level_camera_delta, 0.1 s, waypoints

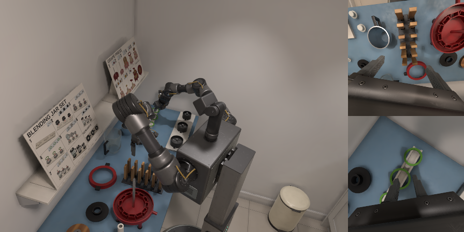R 3 1278 1767, -25 89 39, 83 -1 55, 35. L -76 1093 1129, 0 100 0, -56 0 -83, 110. Base. Camera 1364, 6 60 80, 99 -10 0

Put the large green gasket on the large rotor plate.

R468531497503477504500 L501500501 B500500500
